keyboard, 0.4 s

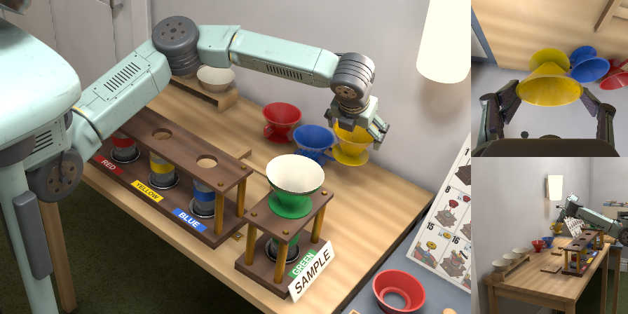R 316 737 1033, 27 85 46, -86 0 51, 101. Base. Camera 906, 4 62 78, 100 -6 0

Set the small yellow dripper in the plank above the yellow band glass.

> a45 r17 s3 e16 x5
